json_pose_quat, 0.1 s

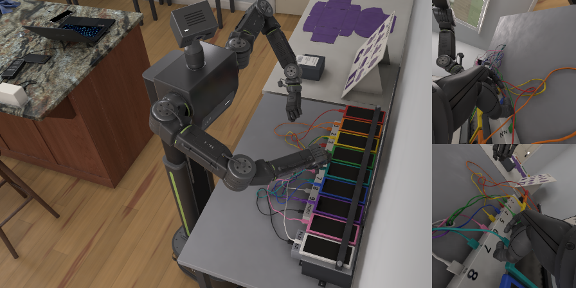R 475 149 100, 10 6 -99, -26 97 3, 13, tips 15 22 91, 14 57 91, 6 37 57, -8 36 50, -19 34 44. L 266 336 113, 37 4 -93, -19 98 -3, 13, tips 14 -22 90, 14 -58 92, 6 -37 63, -9 -34 56, -18 -33 50. Base. Camera 918 -864 1370, -49 51 -71, 79 60 -11
{"right": {"position": [0.475, 0.149, 0.100], "rotation": [0.054, -0.130, 0.990, 0.021], "gripper": 0.013, "thumb": [0.015, 0.022, 0.091], "index": [0.014, 0.057, 0.091], "middle": [0.006, 0.037, 0.057], "ring": [-0.008, 0.036, 0.050], "little": [-0.019, 0.034, 0.044]}, "left": {"position": [0.266, 0.336, 0.113], "rotation": [0.187, -0.095, 0.978, 0.001], "gripper": 0.013, "thumb": [0.014, -0.022, 0.090], "index": [0.014, -0.058, 0.092], "middle": [0.006, -0.037, 0.063], "ring": [-0.009, -0.034, 0.056], "little": [-0.018, -0.033, 0.050]}, "base": [0.000, 0.000, 0.000]}

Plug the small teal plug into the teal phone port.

{"right": {"position": [0.473, 0.148, 0.100], "rotation": [0.054, -0.123, 0.991, 0.007], "gripper": 0.012, "thumb": [0.015, 0.022, 0.090], "middle": [0.006, 0.037, 0.062], "ring": [-0.008, 0.034, 0.054], "little": [-0.018, 0.033, 0.049]}, "left": {"index": [0.015, -0.058, 0.091], "middle": [0.006, -0.037, 0.062], "ring": [-0.009, -0.033, 0.056], "little": [-0.017, -0.033, 0.050]}}
